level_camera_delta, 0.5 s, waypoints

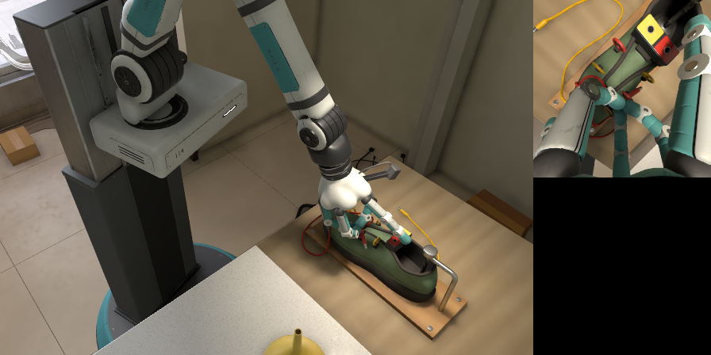R 187 730 617, 35 92 -16, -80 21 -56, 0, tips 0 -7 134, 104 -33 137, 6 5 135, -6 5 134, -103 -33 137. Base. Camera 825, 0 69 73, 100 0 0

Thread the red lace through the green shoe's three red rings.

R500500500500500500515t500492498i509497492m504508498r497508498l490497493 B500500500
